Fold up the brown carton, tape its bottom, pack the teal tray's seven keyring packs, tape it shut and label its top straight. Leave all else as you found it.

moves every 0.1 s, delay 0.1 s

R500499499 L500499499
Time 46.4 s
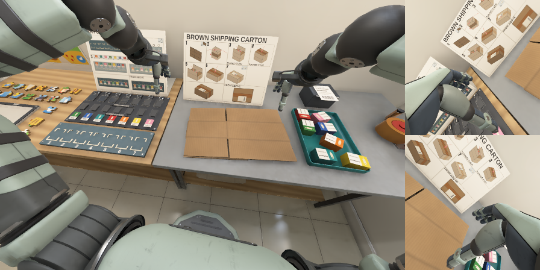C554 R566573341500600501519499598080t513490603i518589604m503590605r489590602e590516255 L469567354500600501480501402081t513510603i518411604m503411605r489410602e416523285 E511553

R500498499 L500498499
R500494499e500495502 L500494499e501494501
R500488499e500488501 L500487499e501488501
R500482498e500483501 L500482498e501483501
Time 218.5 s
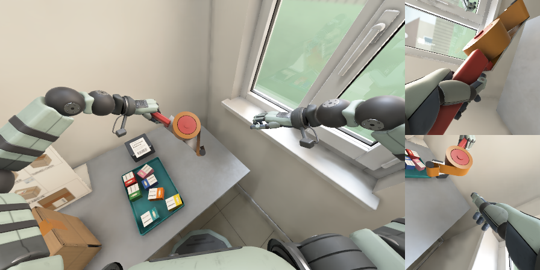C550 R559594332488598512429483568000t554580567i519568588m504571593r489566588e624560258 L459596356509591541409525466000t548449588i517470591m504479566r494484562e391567273 E493549

L535548521483504494500e542516540
Re499498501 L534550520483504494500e547516537
L531551517485504495500e550517533
L524555514488503496500e549522526
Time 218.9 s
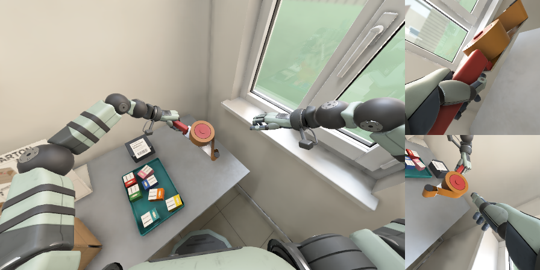C550 R559595332487599512429483568000t554580567i519568588m504571593r489566588e624560257 L476623365517598513408521466000t547449588i517470591m504479566r494485562e414576293 E493549

L519554510491501496500e546522519
L510560505494500497500e538528512
L504556502e531528507
L499536499499500499500e520520503
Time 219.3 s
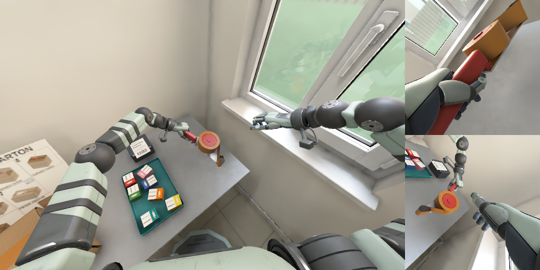C550 R559595332487598512429483568000t554580567i519568588m504571593r489566588e624560257 L482646368520598503408520465000t547449588i517470591m504479566r494485562e427584298 E493549

L499509498e509506502
L499497497e503501501
Le502500501
hold
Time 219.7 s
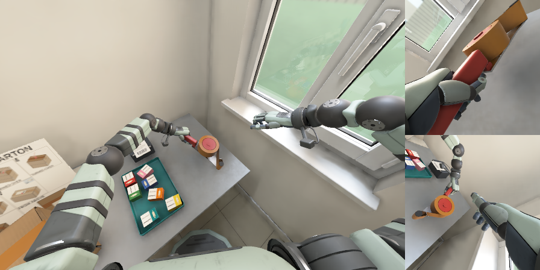C550 R559594332487598512429483568000t554580567i519568588m504571593r489566588e624560258 L482652369520598503408520466000t547449588i517470591m504480566r495485562e431588298 E493549

L499498498499500498500
hold
hold
L499497497
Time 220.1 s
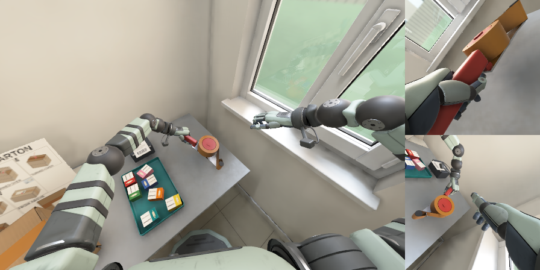C550 R559594332487598512429483568000t554580567i519568588m504571593r489566588e624560257 L482652369520598503408520466000t547449588i517470591m504480566r495485562e432588298 E493549

hold
R498499498
R497499498
R498499498
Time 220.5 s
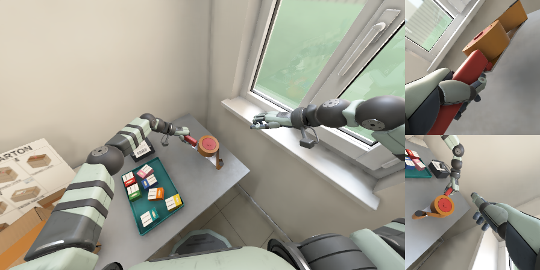C550 R558594332487598512429483568000t554580567i519568588m504571593r489566588e624560258 L482652369520598503408520466000t547449588i517470591m504480566r495485562e431588298 E493549

hold
hold
L500505496499501498500
L501513495498502497500
L501516495498503496500
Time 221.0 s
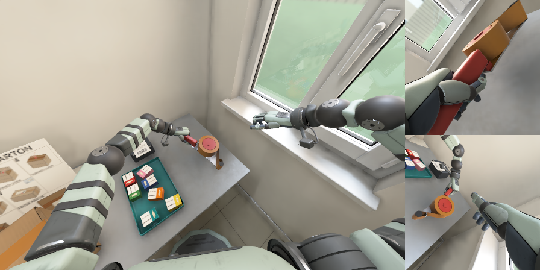C550 R558594332487598512429483568000t554580567i519568588m504571593r489566588e624560258 L482653369521598503408520466000t547449588i517470591m504480566r495485562e432589298 E493549

L501516495499502496500
L501516495499502496500
L501514495498502496500
L501507495
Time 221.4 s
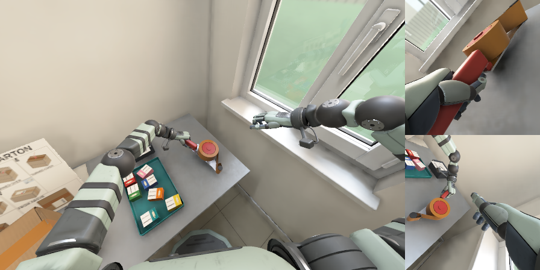C550 R558594332487598512429483568000t554580567i519568588m504571593r489566588e624560258 L483661367524597500408523469000t547449588i517470591m504480566r495485562e440593298 E493549

hold
hold
hold
hold
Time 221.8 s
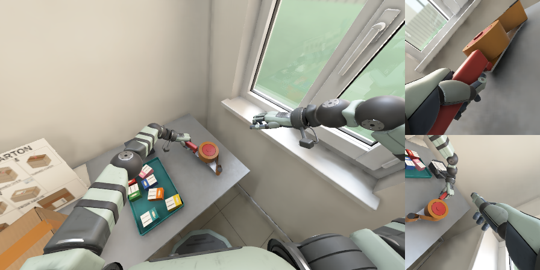C550 R558594332487598512429483568000t554580567i519568588m504571593r489566588e624560258 L483664367525597499408524470000t547449588i517470591m504480566r495485562e443596298 E493549

hold
L499497496
L497497495
L496497494
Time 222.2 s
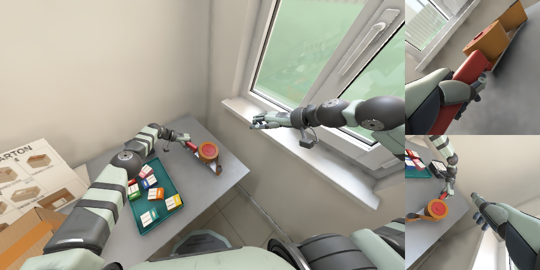C550 R558594332487598512429483568000t554580567i519568588m504571593r489566588e624560258 L483664367525597499408524470000t547449588i517470591m504480566r495485562e443595298 E493549

hold
hold
hold
L500498497500500500500t496489494m500501497r501501497
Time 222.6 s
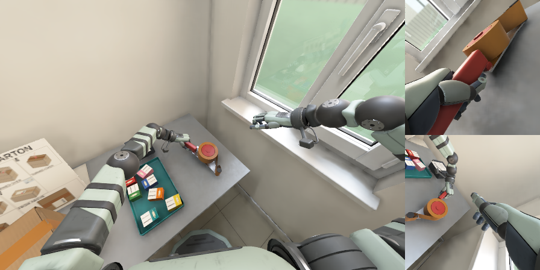C550 R558594332487598512429483568000t554580567i519568588m504571593r489566588e624560258 L482664366525597499408524470000t547449588i517470591m504480566r495485562e441595298 E493549

Lt499495497i500501499m500500498r500500498
Lt500501500i500499500m500499500r500499500
hold
Lm500499500r500499500
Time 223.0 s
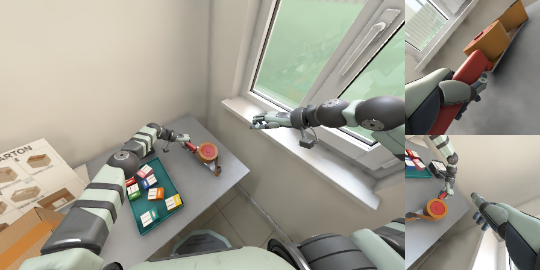C550 R558594332487598512429483568000t554580567i519568588m504571593r489566588e624560258 L482664367524597499407523470000t548452589i517469591m504479567r494485563e441595298 E493549

Lt500499500i500499501m500499500r499499500
Lt494507506i500493505m500493510r498494511
Lt481524513i500483509m500476528r497478527
Lt470534513i500470511m500460532r496454533
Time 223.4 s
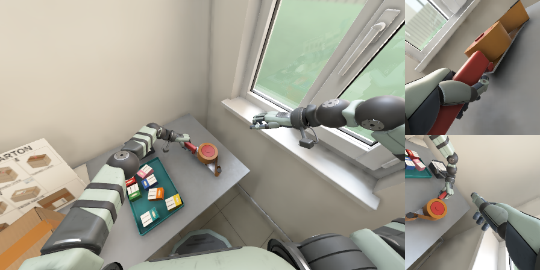C550 R558594332487598512429483568000t554580567i519568588m504571593r489566588e624560258 L482664366525597499408523470000t546457593i517464595m504476573r493481570e441595298 E493549

Lt463540507i501466508m499450525r498458525
Lt478530502i501473504m499457511r499469512
L499499497t487521499i501482501m500479504r499480504
Lt500509500i500490500m500493501r500485502
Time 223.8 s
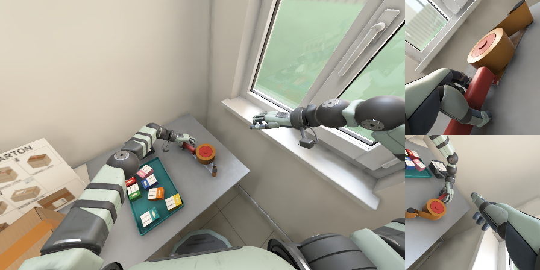C550 R558594332487598512429483568000t554580567i519568588m504571593r489566588e624560258 L482663366525597499408524470066t510501604i518426605m503420605r490433602e441595298 E493549

Lt502506500i500491500m500497500r500484501
L499494497t503505500i500492500m500494500r500486500
L500481497t502505500i500491499m500491500r500488500
L500469498t501504499r500492499
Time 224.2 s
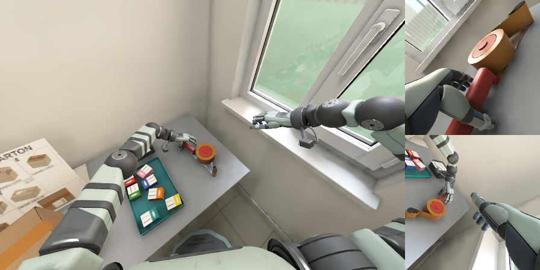C550 R558594332487598512429483568000t554580567i519568588m504571593r489566588e624560258 L482662366525597499408524470080t512508604i518415605m503416605r490416603e440595298 E493549

L499464498
L499462497
L499457497e489480501
L498452497
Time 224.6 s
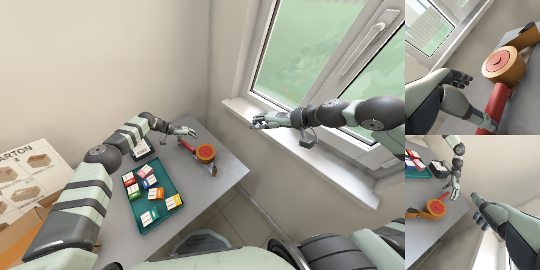C550 R558594332487598512429483568000t554580567i519568588m504571593r489566588e624560258 L482646366525597499408524470081t513511603i518411604m503411605r490410602e431587298 E493549

L495448495500499500500
L489450489500496501500
L478457480500491501500
L468465472501487502500
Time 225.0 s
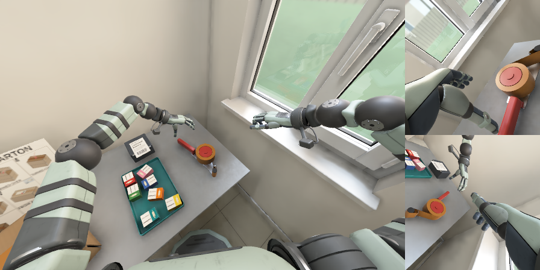C550 R558594332487598512429483568000t554580567i519568588m504571593r489566588e624560258 L479625363524597501409523465081t513511603i518411604m503410605r490410602e421577296 E493549

L461472466501485502500e446504465
L458475463500483502500e451503461
L457476462500482503500e457498458
L457476462501482503500e462495456
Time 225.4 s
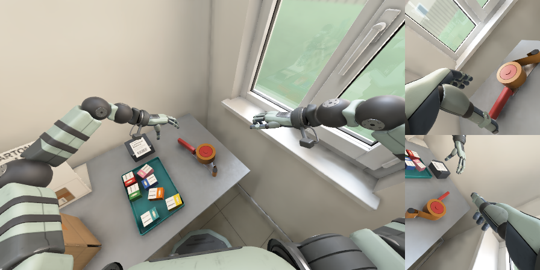C550 R559594332487598512429483568000t554580567i519568588m504571593r489566588e624560258 L462612350520598507420520444081t513511603i518411604m503410605r490410602e398577281 E493549

L457477462501483503500
L457477462500483503500
L457476463500482503500
L464480468500485502500
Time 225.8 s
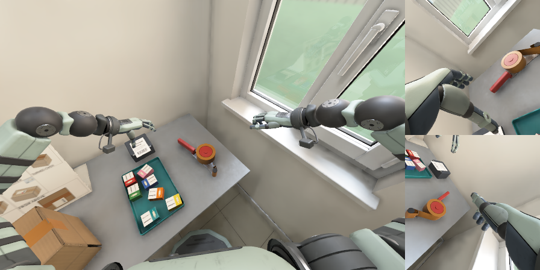C550 R558594332487598512429483568000t554580567i519568588m504571593r489566588e624560258 L442602334513598513437518424081t513511603i518411604m503410605r490410602e382574261 E493549

L481489482500492501500
hold
hold
hold
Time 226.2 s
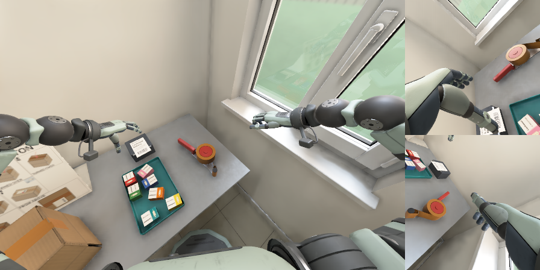C550 R558594333488598512429483568000t554580567i519568588m504571593r489566588e624559258 L435599328510598514445517418081t513511603i518411604m503410605r490410602e378572250 E493549

hold
hold
L500500500
hold
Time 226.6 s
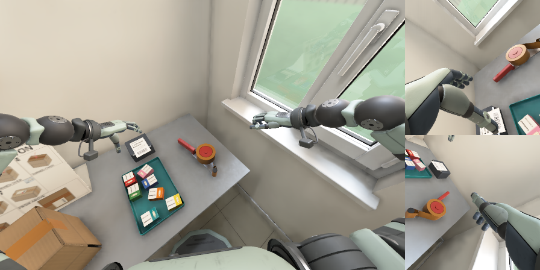C550 R558594332488598512429483568000t554580567i519568588m504571593r489566588e624560258 L435598328510598514445517418081t513511603i518411604m503410605r490410602e378571250 E493549

hold
hold
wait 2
B500501503
L500499499 B500503509
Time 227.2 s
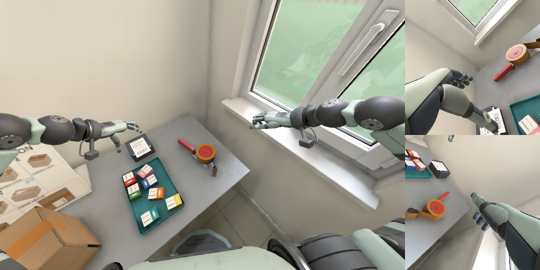C550 R558594332488598512429483568000t554580567i519568588m504571593r489566588e624560258 L435599328510598514445517418081t513511603i518411604m503410605r490410602e378572251 E493549

B501505517
B501507525
B501510532
L499500499500500500500 B501512539
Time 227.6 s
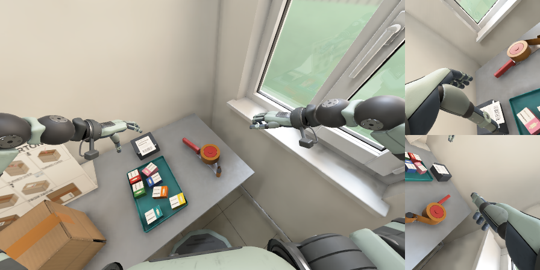C550 R558594332487598512429482568000t554580567i519568588m504571593r489566588e624560258 L435599328510599514445517418081t513511603i518411604m503410605r490410602e378572251 E493549

B501514546
B501516552
B501518558
B501520563
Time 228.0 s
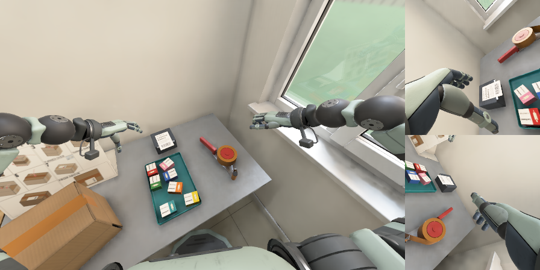C550 R558594332487598512429483568000t554580567i519568588m504571593r489566588e624560258 L435599328509599514445517418081t513511603i518411604m503410605r490410602e378571251 E493549

B501521568
B501522572
L499499498 B501524576
B501525579
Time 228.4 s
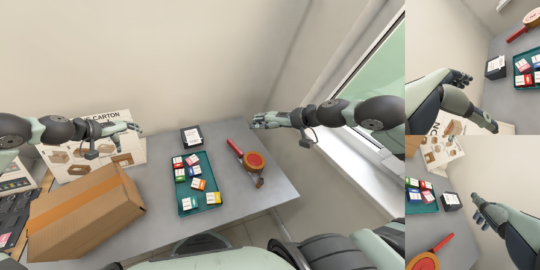C550 R558594332487598512429483568000t554580567i519568588m504571593r489566588e624559258 L435599328510599514445517418081t513511603i518411604m503410605r490410602e378571251 E493549

B500525581
B500525582
B501525582
B501525583
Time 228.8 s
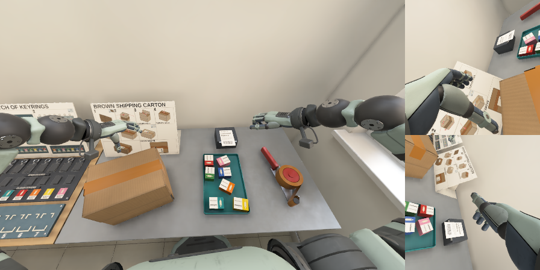C550 R559594332488599512429483568000t554580567i519568588m504571593r489566588e624560258 L435599328510599514445517418081t513511603i518411604m503410605r490410602e378571250 E493549

B501525582
B501525580
B501524578
B501523575
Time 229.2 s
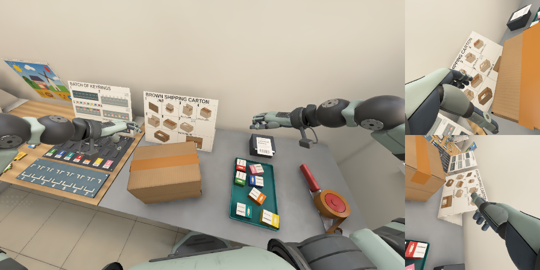C550 R558594332488599512429483568000t554580567i519568588m504571593r489566588e624560258 L435599328510599514445517418081t513511603i518411604m503410605r490410602e378571250 E493549

B501522571
B501521567
B501519563
B501517557
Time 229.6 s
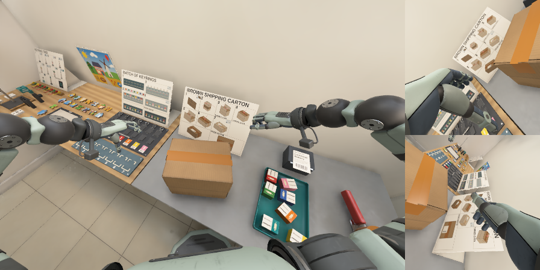C550 R559594332488599512429483568000t554580567i519568588m504571593r489566588e624560258 L435599328510599514445517418081t513511603i518411604m503410605r490410602e378571251 E494549

B501516551
B501514544
B500512538
B500509530
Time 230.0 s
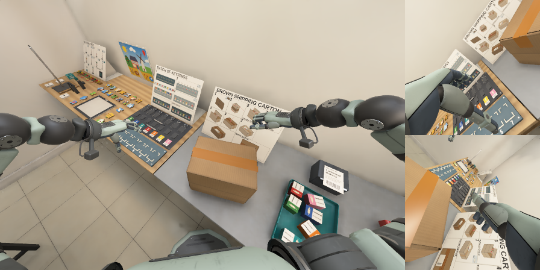C550 R559594332488599512429483568000t554580567i519568588m504571593r489566588e625559258 L435599328510599514445517418081t513511603i518411604m503410605r490410602e379571251 E493549

B501507523
B501505516
B500502508
hold
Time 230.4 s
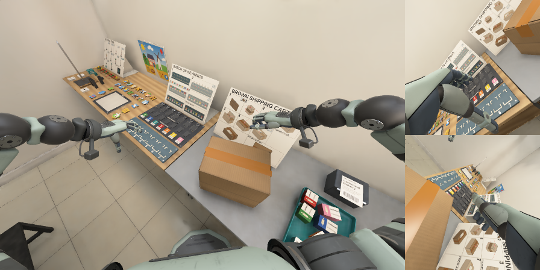C550 R559594332488598512429483568000t554580567i519568588m504571593r489566588e624559258 L435599328510598514445517418081t513511603i518411604m503410605r490410602e379571251 E494549

hold
hold
hold
hold
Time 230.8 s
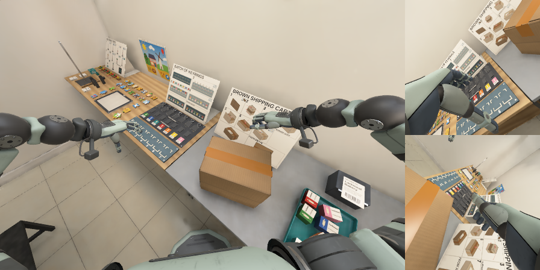C550 R558594332487598512429483568000t554580567i519568588m504571593r489566588e624560258 L435599328510599514445517418081t513511603i518411604m503410605r490410602e378571251 E493549

E497501
E479508
E449519
E422529
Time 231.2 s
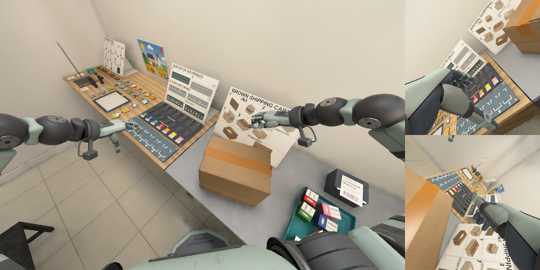C551 R554594335487598511426483565000t554580567i519568588m504571593r489566588e623559264 L431598325509599515449517416081t513511603i518411604m503410605r490410602e377571245 E491550

E410533
E421529
E449518
hold
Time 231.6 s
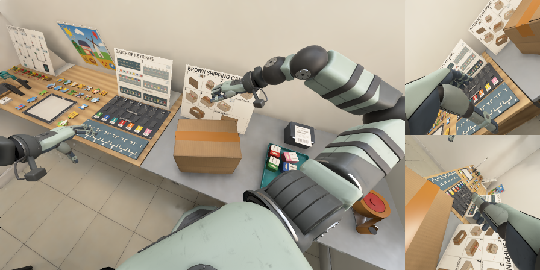C558 R514591348484598506408483535000t554580567i519568588m504571593r489566588e603557305 L402596297503599517481517403081t513511603i518411604m503410605r490410602e380569203 E471557

hold
hold
hold
hold
hold
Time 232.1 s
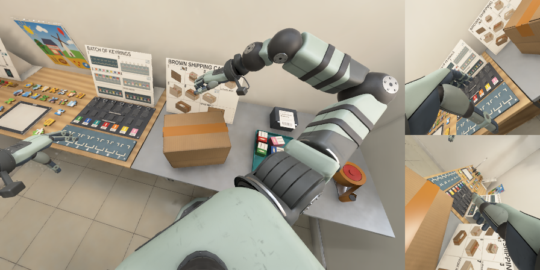C559 R508591349484598505406483530000t554580567i519568588m504571593r489566588e599556311 L398595291502599517486517402081t513511603i518411604m503410605r490410602e381568197 E468558

hold
Rt507491505i500503506m500501501r500500501
Rt509467521i499510514m500503504r500502503
Rt494441534i499517515m500512510r500512511
Rt461424531i498515510m500513510r500520512
Rt455440518m500513507r501519509
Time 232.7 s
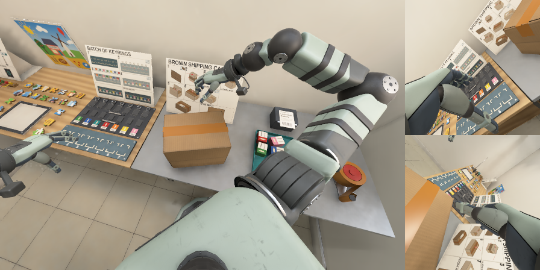C559 R508591349484598505406483530028t559540594i519583603m504579601r489574597e599556311 L398595291502599517486517402081t513511603i518411604m503410605r490410602e381568197 E468558

Rt462462503i499503500m500508503r501510503
Ri500502500r500504501
Rt491493497r500502500
Rt496497499
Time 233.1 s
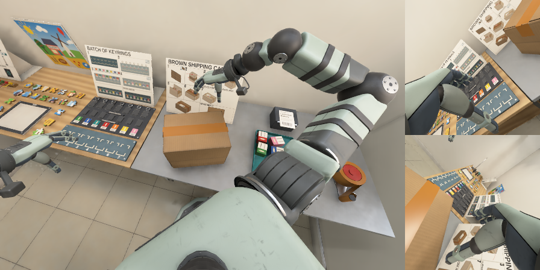C559 R508591349483598505406483530080t515491604i518589604m504590605r489589602e599556311 L398595291502599517486517402081t513511603i518411604m503410605r490410602e381568197 E468558

R501500499498500501500t498502501i500499501m500497500r500498500 L503500501500500497500t500496501i500506501m500502500r500503500
R503505502491498504500t500506501i500496501m500494500r500494500 L515504510500501486500t500493502i500510501m500506500r500507500
R504509506483497508500t500510501i500493501m500491500r500491500 L526509519500501474500t500490502i500512501m500509500r500509500
R505512508480497509500t500511500i500491500m500490500r500490500 L530511523500501469500t500489501i500511500m500510500r500510500
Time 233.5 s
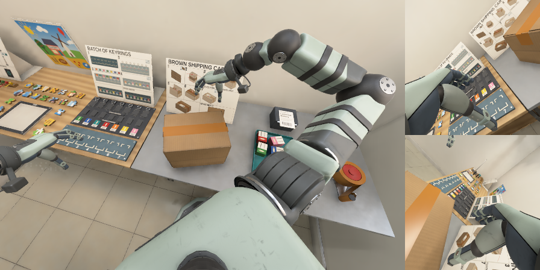C559 R508592350479598496406481530079t513494604i517585605m504586605r489586602e599557312 L403597295517597517488519403077t513506604i518419605m503414605r490415602e381569199 E468558

R505512507480497510500t500511500i500490500m500489500r500489500 L531511523500501468500i500505500m500511500r500511500
R505511506480496510500t500505500i500490500m500489500r500489500 L531511521500501469500t499494499i500505500m500511500r500506500
R505511505480496510500t500506500i500496500m500495500r500496500 L531512521500501469500t499496498i500504500m500505500r500506500e501528518
R504512505480497509500i500496500m500496500r500497500 L531512522500501469500t499499499m500504500r500504500
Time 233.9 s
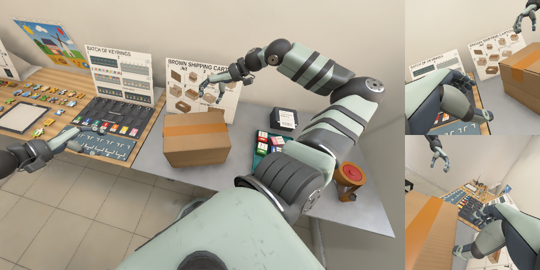C559 R510597352467588465408477531055t513505604i517573606m504573605r490572602e599560313 L418601304560579515496521402055t513496605i518428605m503428605r490426602e381576204 E468558

R503512506480497509500t500506500i500499500m500499500 L532513522500501468500t500497500
R504512507480496510500t501515499i500493500m500496499r500498500 L532513522501501468500t500497500i500502500
R505513506480497510500t500501500i500499500m500499500 L532513522501501469500t501489500i500506500m500503500
R505513503480498509500t500497500 L532513521500501471500t501500500i500501500m500501500
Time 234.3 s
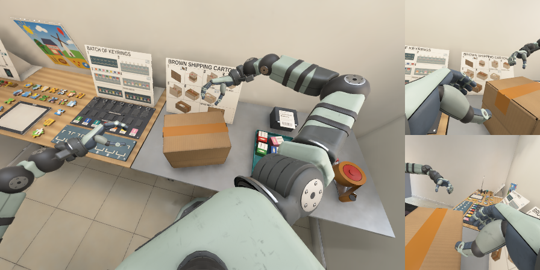C559 R511602354458567439410473533041t513515604i517568606m504570605r490571602e595562317 L433606314590542513504521402049t513492605i518431605m503430605r490429602e383590212 E468558

R508512500481500510500 L530512518500501473500t500501500i500498500e520542521
R513510495483506510500 L524509514500501478500m500499500
R519509489485512510500 L517506510500500484500
R526505482487519510500 L511503505500500490500
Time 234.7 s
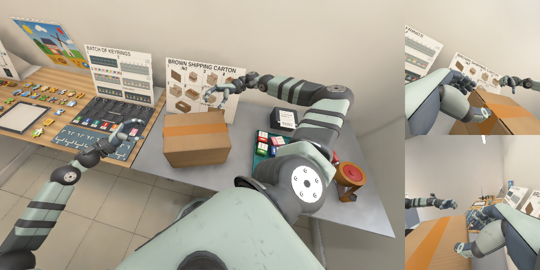C559 R515607353447542426415471545048t513509604i517570606m504570605r490570602e595571318 L445609322599507511509518402048t513491605i518431605m503431605r490429602e391607220 E468558

R530503477489524510500 L506501501500500495500
R532502474490527509500e536507444
R532503473489528509500
R531503473489528509500
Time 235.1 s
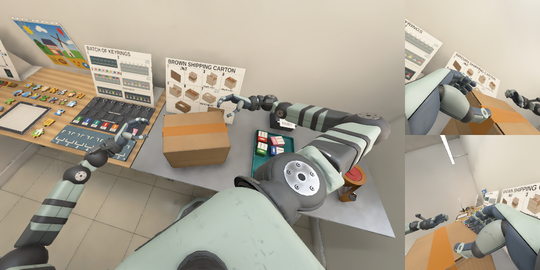C559 R528608345418521446442471576048t513509604i517570606m504570605r490570602e610577298 L447610323599500511510517402048t513491605i518430605m503430605r490429602e393611223 E468558

R531503473490528509500
R531504472490528508500
R528503475490525508500 L500500499
R516501485494515505500
